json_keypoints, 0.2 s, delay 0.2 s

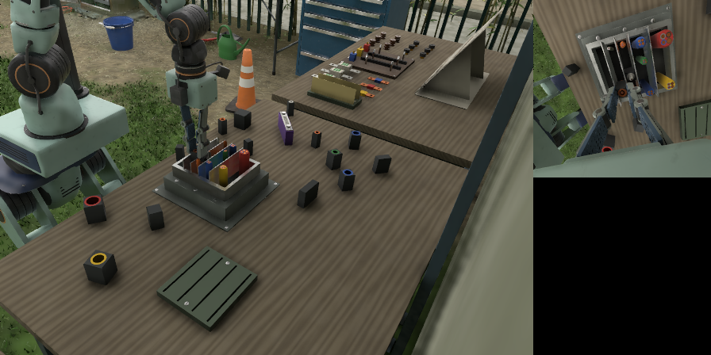R 392 108 127, 1 0 -100, 100 -6 1, 21. Base. Camera 936 -522 660, -39 70 -60, 86 52 5
{"arm": {"points": [391.4, 107.3, 247.3, 372.0, 109.1, 127.2, 412.6, 106.7, 127.5]}, "base": [0.0, 0.0, 0.000]}

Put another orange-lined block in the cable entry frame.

{"arm": {"points": [391.4, 106.7, 247.3, 365.5, 109.0, 127.1, 419.0, 105.9, 127.5]}, "base": [0.1, 0.0, 0.000]}
